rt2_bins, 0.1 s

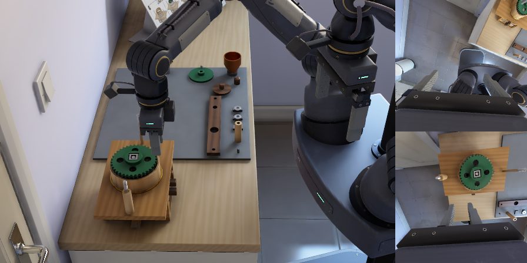R 539 -63 248, 1 0 -100, -30 -96 0, 31. L 267 220 493, 0 0 -100, 0 -100 0, 110. Base. Camera 653 864 1070, -17 -74 -65, -97 25 -4

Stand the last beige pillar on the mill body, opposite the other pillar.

0 113 119 124 128 128 128 183 128 128 128 128 128 128 0 128 128 128
